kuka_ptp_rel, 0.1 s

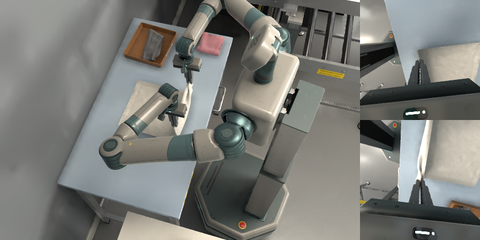R joints 75 40 -93 129 77 -88 169, 431 -159 1002, -7 -1 -100, 98 17 -7, 6. L joints 78 30 -98 133 75 -86 23, 387 92 1002, -6 -1 -100, 98 17 -6, 4. Torso joints 860. Base. Camera -71 810 2609, 24 -41 -88, -89 -45 -4

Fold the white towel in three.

R: GRIP(7.0)
L: GRIP(0.0)
